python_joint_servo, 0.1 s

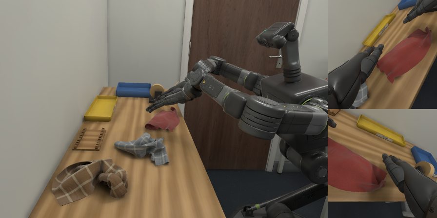R joints 125 58 -95 124 -115 84 -90, 539 -224 836, 6 13 -99, 93 -36 1, 30, tips 55 104 74, 27 144 97, 4 153 102, -18 145 98, -40 123 85. L joints 118 29 -88 103 71 -62 52, 578 -15 855, 5 -12 -99, -85 52 -11, 29, tips 59 -103 74, 26 -143 98, 4 -152 104, -18 -144 98, -40 -120 89. Torso joints 100. Base. Camera 710 984 1231, -9 -94 -32, -100 8 6
right.servo_j([2.184, 1.014, -1.667, 2.158, -2.000, 1.457, -1.564])
right.gripper.move(0.030)
right.move_thumb(0.055, 0.104, 0.074)
right.move_index(0.027, 0.144, 0.097)
right.move_middle(0.004, 0.153, 0.102)
right.move_ring(-0.018, 0.145, 0.098)
right.move_little(-0.040, 0.123, 0.085)
left.servo_j([2.062, 0.499, -1.530, 1.806, 1.238, -1.083, 0.901])
left.gripper.move(0.029)
left.move_thumb(0.059, -0.103, 0.074)
left.move_index(0.026, -0.143, 0.098)
left.move_middle(0.004, -0.152, 0.104)
left.move_ring(-0.018, -0.144, 0.098)
left.move_little(-0.040, -0.120, 0.089)
torso.move(0.100)
base.move(0.000, 0.000, 0.000)

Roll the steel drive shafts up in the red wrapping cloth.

right.servo_j([2.187, 1.006, -1.671, 2.189, -2.016, 1.474, -1.564])
right.move_index(0.027, 0.143, 0.097)
left.servo_j([2.051, 0.511, -1.536, 1.833, 1.208, -1.065, 0.897])
left.gripper.move(0.030)
left.move_thumb(0.056, -0.103, 0.075)
left.move_index(0.026, -0.143, 0.097)
left.move_middle(0.005, -0.153, 0.102)
left.move_ring(-0.018, -0.145, 0.097)
left.move_little(-0.040, -0.123, 0.085)
